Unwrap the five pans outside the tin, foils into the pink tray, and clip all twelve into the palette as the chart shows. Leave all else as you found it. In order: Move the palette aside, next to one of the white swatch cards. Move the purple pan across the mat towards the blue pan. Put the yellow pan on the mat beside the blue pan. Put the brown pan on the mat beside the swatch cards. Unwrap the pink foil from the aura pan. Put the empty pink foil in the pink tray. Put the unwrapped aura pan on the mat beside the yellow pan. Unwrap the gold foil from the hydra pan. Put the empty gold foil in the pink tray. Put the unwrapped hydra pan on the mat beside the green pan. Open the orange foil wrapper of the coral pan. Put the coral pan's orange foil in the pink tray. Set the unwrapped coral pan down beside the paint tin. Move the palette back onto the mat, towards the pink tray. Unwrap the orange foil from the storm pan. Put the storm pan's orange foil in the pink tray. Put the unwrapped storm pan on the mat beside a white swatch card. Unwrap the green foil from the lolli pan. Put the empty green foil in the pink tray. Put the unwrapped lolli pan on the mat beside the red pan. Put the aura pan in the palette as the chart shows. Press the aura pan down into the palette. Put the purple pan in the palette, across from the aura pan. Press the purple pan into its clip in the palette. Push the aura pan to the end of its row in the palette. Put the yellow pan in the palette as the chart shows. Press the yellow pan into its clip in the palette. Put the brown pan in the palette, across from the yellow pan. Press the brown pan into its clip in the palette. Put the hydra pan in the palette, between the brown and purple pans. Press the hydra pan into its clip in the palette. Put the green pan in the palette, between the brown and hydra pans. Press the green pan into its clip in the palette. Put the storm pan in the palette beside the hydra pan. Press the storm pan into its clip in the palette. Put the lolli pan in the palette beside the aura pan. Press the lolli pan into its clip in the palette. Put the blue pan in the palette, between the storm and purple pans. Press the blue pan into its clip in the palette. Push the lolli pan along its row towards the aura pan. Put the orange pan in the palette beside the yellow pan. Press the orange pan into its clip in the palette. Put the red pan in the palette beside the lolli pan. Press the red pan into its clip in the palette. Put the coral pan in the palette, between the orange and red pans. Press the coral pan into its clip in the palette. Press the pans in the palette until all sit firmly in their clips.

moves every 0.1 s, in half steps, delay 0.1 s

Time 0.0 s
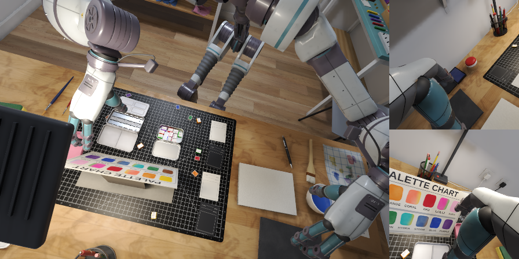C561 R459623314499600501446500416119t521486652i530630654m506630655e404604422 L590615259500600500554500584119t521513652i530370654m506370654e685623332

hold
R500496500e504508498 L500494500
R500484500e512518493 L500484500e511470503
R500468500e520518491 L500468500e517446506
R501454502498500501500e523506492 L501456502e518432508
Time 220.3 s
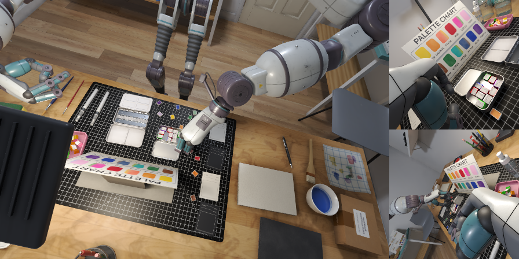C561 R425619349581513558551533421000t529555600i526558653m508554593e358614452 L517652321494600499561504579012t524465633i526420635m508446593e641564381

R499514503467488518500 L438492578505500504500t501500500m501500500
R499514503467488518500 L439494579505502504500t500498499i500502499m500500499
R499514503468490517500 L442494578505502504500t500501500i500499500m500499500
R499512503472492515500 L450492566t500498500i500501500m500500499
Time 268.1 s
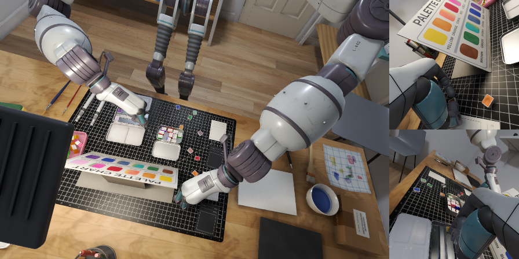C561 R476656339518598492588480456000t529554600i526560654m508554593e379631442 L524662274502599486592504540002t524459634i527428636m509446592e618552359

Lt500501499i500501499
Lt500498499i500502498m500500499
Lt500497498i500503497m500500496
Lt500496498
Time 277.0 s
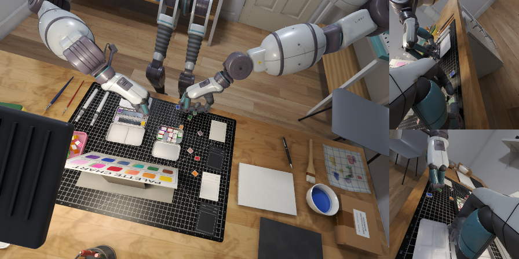C561 R478656349519598492588480456000t530554600i526559653m508554593e376632449 L526661357501594466599503511009t524463633i526421635m509446592e652558393

Lt500496500i500504500
hold
Lt500496500i500505500
Lt500497500i500505500
Lt500497500i501505500
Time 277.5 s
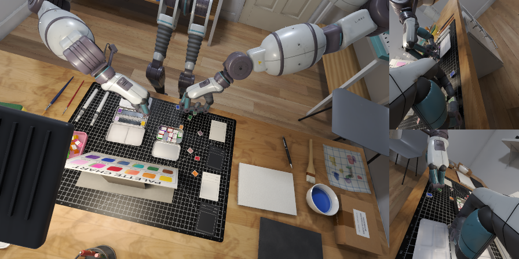C561 R478656349519598492588480456000t530554600i526559653m508554593e376632449 L526661357501594466599503511003t524459633i527425635m509446592e652558393

Lt500497500i501505500
Lt500500499i500501499
Ri500503501 Lt500498498i500502498m500500497
Lt501497498i501503498m500501496
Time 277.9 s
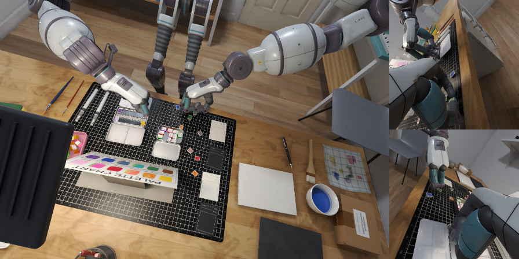C561 R478656349519598492588480456000t530554600i526559653m508554593e376632449 L526661357501594466599503511000t524458634i527429636m509446592e652558393

R501506497 L499498498t501496498i501504498
R501492497 L499482498503500501500m500500496
R496474500 L496466497507502501500i500504499m500500496
R473464506498498501500i499500500 L480456493512502500500i500503499m500500496
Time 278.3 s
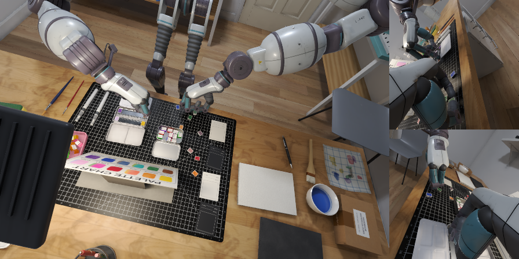C561 R478656349518598492588480456000t530554600i526561654m508554593e376632448 L526660357501594467599503511000t524458633i527429635m509446588e653557393

R448468513498496501500i500499500 L457458492520504498500t500497499m500500496
R422482520500494500500i500498499 L426472486526506497500m500500496e429458409
R408490523502494499500 L404490482530506497500m500499497e397452383
R402494525502494499500 L393500479532506496500e383468384
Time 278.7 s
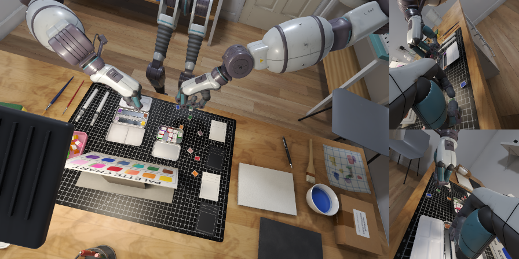C561 R469649351518598491589480458000t530555600i526560654m508554593e369626452 L519652356500598479600501508000t524458633i527429635m509446583e646550384

R405496523500494500500i500499500 L393502479534506495500t501497499m500499500e385486399
R419496522500494500500 L395500483533506498500m500500501
R433494519500494500500i500500501 L395500483533506498500t500498499i500502499m500500502
R450496514 L396500482531506499500m500500503
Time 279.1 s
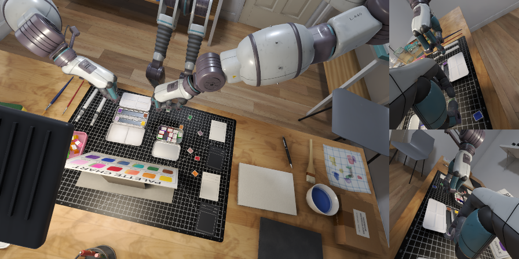C561 R449648356519598492590480462000t530555600i526560654m508554593e358618462 L497653353503600502600497503000t524458633i527429635m509445582e622545362

R464500509 L399504483531506499500
R481500503 L413504487527504499500t501498499e415542462
L428502490522502499500e430536472
L446500493516502500500t501497499m500500499e449530482
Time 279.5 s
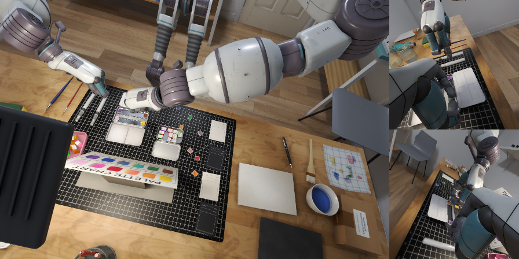C561 R441648358519598492591479464000t530554600i526560654m508554593e355615467 L477653351506597523600494498000t524458633i527429635m509445584e601551351

L464502497512502500500i501503499m500500498e465524490
L482502496t501496498i501503498m500500497
L495500498t500497499i500502499
Lt500498499m500500501
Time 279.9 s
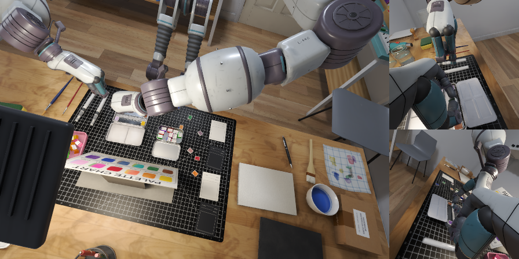C561 R441648358519598493591480464000t530554600i526560654m508554593e355614467 L468653350507595532600494496000t524458633i527429635m509445582e593556348

hold
L500502500m500500503
L502514499
L503526501502500499500
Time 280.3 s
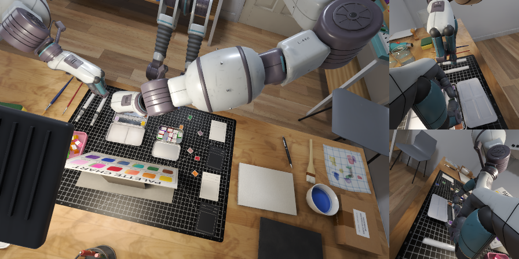C561 R442648358519598493591480464000t530554600i526560654m508554593e355614467 L468653350507595531600494496000t524458633i527429635m509445584e593556348

L505530502
L504526503
hold
hold
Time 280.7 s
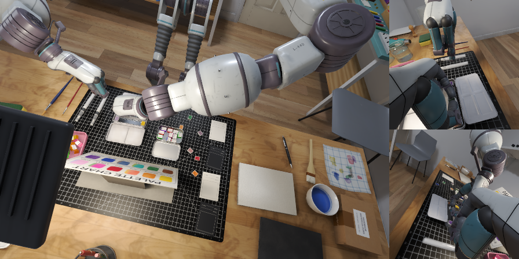C561 R442648358519598493591480464000t530554600i526560654m508554593e355614467 L469658350507594532600494496000t524458633i527429635m509445585e593559348

L500500500
hold
Li500501499
Lt500499500i500501500
Lt500501500i500499500
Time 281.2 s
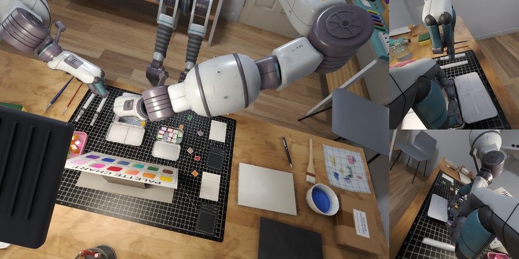C561 R442648358519598493591480464000t530554600i526560654m508554593e355614467 L469659350507594532600494496000t524458633i527429635m509445585e593560348

hold
Lt500502500i500498500
Lt500504500i499495500m500500503
Lt500505500i499493500m500501505
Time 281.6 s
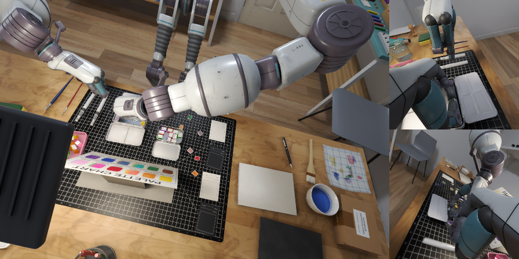C561 R442648358519598493591480464000t530554600i526560654m508554593e355614467 L469659350507594532600494496003t524459633i527427635m509445585e593560348

Lt500503500m500501506
Lm499500505
hold
L500498500
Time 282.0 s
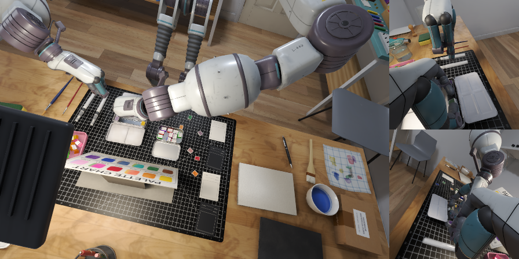C561 R442648358519598493591480464000t530554600i526560654m508554593e355614467 L469659350507594532600494496009t524463633i526421635m508446592e593560348

L500480500497502499500m500500501
R503500501 L507462501492504502500e512466500
R516500496 L532460505484504504500e540456510
R532500492500502500500 L564470508476506506500e573454524
